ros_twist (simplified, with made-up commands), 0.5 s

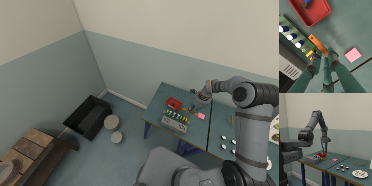R 544 24 88, 0 1 -100, 100 -1 0, 19. Camera 6 204 807, 55 30 -78, 48 -88 0

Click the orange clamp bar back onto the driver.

twist: {linear: {x: -0.088, y: 0.159, z: 0.014}, angular: {x: 0.00, y: 0.00, z: 0.00}}
gripper: {position: 0.010}
